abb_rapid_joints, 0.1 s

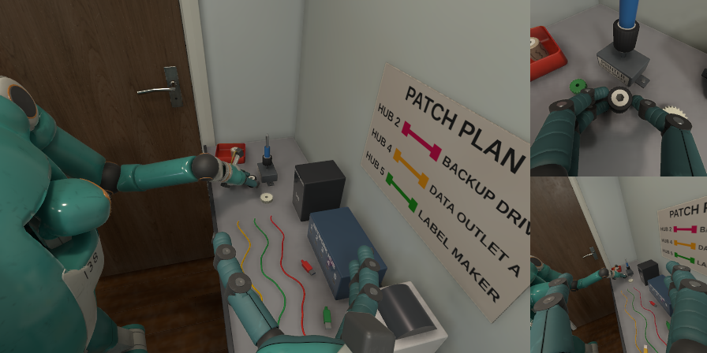R joints 25 46 31 114 -60 79 -112, 404 -260 1165, 32 94 -7, 91 -33 -25, 126, tips 0 -75 146, 12 74 147, -12 74 147. L joints 25 25 -17 104 -12 -80 147, 543 317 790, 65 38 -66, 50 -86 0, 30, tips 0 26 146, 12 -22 147, -12 -20 147. Torso joints 470. Base. Camera 309 -419 1411, 29 73 -62, 93 -36 0
T_ROB_R: MoveAbsJ [25.0,45.6,31.1,114.3,-60.0,79.1,-111.7], vmax, fine, tool0;
T_ROB_R: g_MoveTo 126.1;
T_ROB_R: Set_thumb [0.0,-74.9,145.6];
T_ROB_R: Set_index [11.5,73.6,146.7];
T_ROB_R: Set_middle [-11.5,73.6,146.7];
T_ROB_L: MoveAbsJ [24.6,25.2,-17.1,104.0,-12.2,-80.2,146.8], vmax, fine, tool0;
T_ROB_L: g_MoveTo 29.8;
T_ROB_L: Set_thumb [0.0,25.9,145.9];
T_ROB_L: Set_index [11.5,-21.5,146.7];
T_ROB_L: Set_middle [-11.5,-20.5,147.4];
Set_torso [470.4];
Set_base [0.0,0.0,0.0];

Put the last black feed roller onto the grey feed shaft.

T_ROB_L: MoveAbsJ [26.4,26.3,-15.7,108.1,-10.0,-85.4,144.7], vmax, fine, tool0;
T_ROB_L: g_MoveTo 12.4;
T_ROB_L: Set_thumb [0.0,13.7,142.8];
T_ROB_L: Set_index [11.5,-13.4,144.6];
T_ROB_L: Set_middle [-11.5,-18.0,145.2];
Set_base [0.0,0.1,0.0];
